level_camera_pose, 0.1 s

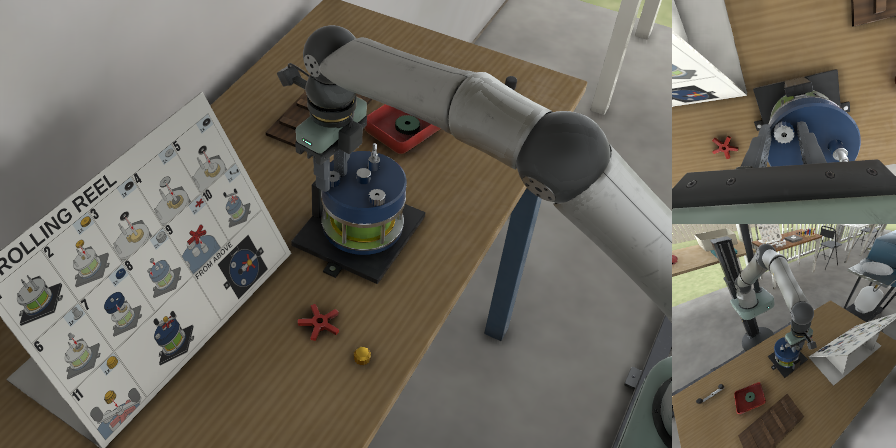R -1 917 948, 0 100 0, 62 0 79, 33. Camera 1056, 0 74 68, 100 -1 0
R500729487500600500562500579033

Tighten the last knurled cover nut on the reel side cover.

hold
